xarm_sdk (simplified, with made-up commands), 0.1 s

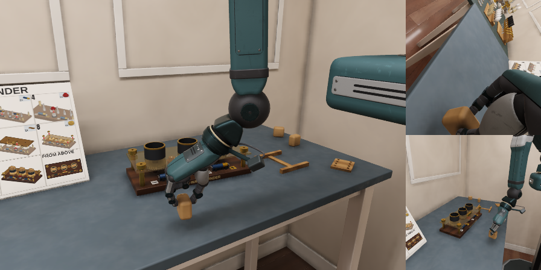R 310 365 67, 29 -6 -95, 22 98 0, 11, tips 15 28 124, 15 65 125, 7 44 65. Base. Camera -186 591 385, 84 -45 -31, -48 -88 1
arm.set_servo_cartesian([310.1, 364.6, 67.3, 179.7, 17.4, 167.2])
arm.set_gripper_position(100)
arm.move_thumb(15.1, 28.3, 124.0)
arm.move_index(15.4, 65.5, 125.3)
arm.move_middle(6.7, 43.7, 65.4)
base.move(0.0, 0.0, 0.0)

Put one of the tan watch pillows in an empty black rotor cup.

arm.set_servo_cartesian([336.7, 342.8, 97.2, 179.8, 17.4, 162.7])
arm.set_gripper_position(0)
arm.move_thumb(15.2, 35.5, 122.4)
arm.move_index(16.3, 57.3, 123.5)
arm.move_middle(6.6, 43.6, 64.1)
